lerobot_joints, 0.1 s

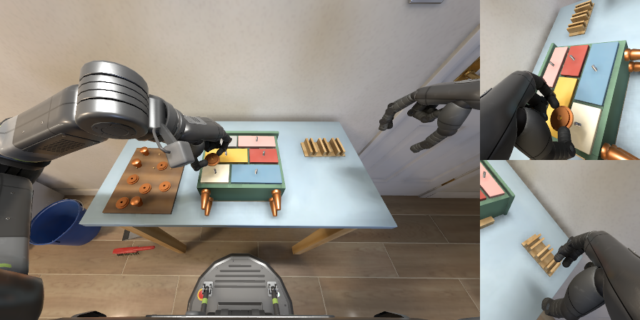R joints 149 88 -109 123 99 -81 19, 380 -345 230, 0 0 -100, 94 33 0, 55, tips 15 12 125, 24 81 125, 6 82 125, -10 40 66, -22 39 59. L joints 89 43 -60 134 77 -85 43, 368 66 158, 0 0 -100, -70 72 0, 17, tips 17 -24 107, 17 -67 108, 7 -45 63, -10 -43 56, -22 -42 51. Torso joints 212. Base. Head 0 46. Camera 132 -1 469, 60 0 -80, 0 -100 0
{"right_j1.pos": 149.4, "right_j2.pos": 88.0, "right_j3.pos": -109.3, "right_j4.pos": 123.3, "right_j5.pos": 98.7, "right_j6.pos": -81.4, "right_j7.pos": 18.6, "right_grip.pos": 57, "right_thumb_x.pos": 14.7, "right_thumb_y.pos": 11.7, "right_thumb_z.pos": 124.5, "right_index_x.pos": 23.8, "right_index_y.pos": 81.0, "right_index_z.pos": 125.3, "right_middle_x.pos": 6.1, "right_middle_y.pos": 81.5, "right_middle_z.pos": 125.4, "right_ring_x.pos": -10.0, "right_ring_y.pos": 39.9, "right_ring_z.pos": 66.1, "right_little_x.pos": -21.6, "right_little_y.pos": 38.7, "right_little_z.pos": 59.4, "left_j1.pos": 88.7, "left_j2.pos": 42.7, "left_j3.pos": -60.2, "left_j4.pos": 134.1, "left_j5.pos": 76.8, "left_j6.pos": -84.6, "left_j7.pos": 42.7, "left_grip.pos": 18, "left_thumb_x.pos": 17.0, "left_thumb_y.pos": -23.8, "left_thumb_z.pos": 107.3, "left_index_x.pos": 17.2, "left_index_y.pos": -67.3, "left_index_z.pos": 108.0, "left_middle_x.pos": 6.5, "left_middle_y.pos": -44.6, "left_middle_z.pos": 62.6, "left_ring_x.pos": -10.2, "left_ring_y.pos": -42.7, "left_ring_z.pos": 56.4, "left_little_x.pos": -22.2, "left_little_y.pos": -41.6, "left_little_z.pos": 51.1, "t1.pos": 211.6, "forward.pos": 0.0, "left.pos": 0.0, "turn_left.pos": 0.0, "pan.pos": 0.1, "tilt.pos": 45.9}

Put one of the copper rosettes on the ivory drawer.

{"right_j1.pos": 149.4, "right_j2.pos": 88.0, "right_j3.pos": -109.3, "right_j4.pos": 123.3, "right_j5.pos": 98.7, "right_j6.pos": -81.4, "right_j7.pos": 18.6, "right_grip.pos": 57, "right_thumb_x.pos": 14.8, "right_thumb_y.pos": 11.0, "right_thumb_z.pos": 124.5, "right_index_x.pos": 23.8, "right_index_y.pos": 80.8, "right_index_z.pos": 125.3, "right_middle_x.pos": 6.1, "right_middle_y.pos": 81.6, "right_middle_z.pos": 125.4, "right_ring_x.pos": -10.0, "right_ring_y.pos": 39.8, "right_ring_z.pos": 66.1, "right_little_x.pos": -21.2, "right_little_y.pos": 39.2, "right_little_z.pos": 59.1, "left_j1.pos": 86.8, "left_j2.pos": 42.6, "left_j3.pos": -61.7, "left_j4.pos": 133.4, "left_j5.pos": 75.8, "left_j6.pos": -84.2, "left_j7.pos": 42.6, "left_grip.pos": 3, "left_thumb_x.pos": 17.0, "left_thumb_y.pos": -36.3, "left_thumb_z.pos": 101.6, "left_index_x.pos": 19.5, "left_index_y.pos": -53.2, "left_index_z.pos": 101.5, "left_middle_x.pos": 6.5, "left_middle_y.pos": -44.6, "left_middle_z.pos": 62.5, "left_ring_x.pos": -10.3, "left_ring_y.pos": -42.9, "left_ring_z.pos": 56.2, "left_little_x.pos": -21.8, "left_little_y.pos": -41.6, "left_little_z.pos": 51.5, "t1.pos": 211.6, "forward.pos": 0.0, "left.pos": 0.1, "turn_left.pos": 0.0, "pan.pos": 0.1, "tilt.pos": 45.9}
